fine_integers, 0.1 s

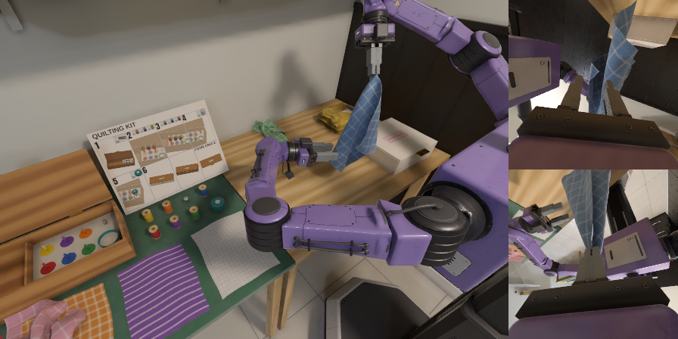R 452 -44 429, -50 29 -82, -50 -87 0, 2. L 434 86 197, -44 -89 -11, 90 -44 0, 39. Base. Camera 11 646 717, 63 -39 -67, -54 -84 -2
45160,-4428,42920,-27572,7348,8670,197,43442,8562,19663,16301,10193,-14674,3900,0,0,0

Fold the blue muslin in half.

45180,-4449,42886,-27573,7345,8678,291,42006,5665,19684,16284,10183,-14692,3900,9,0,4
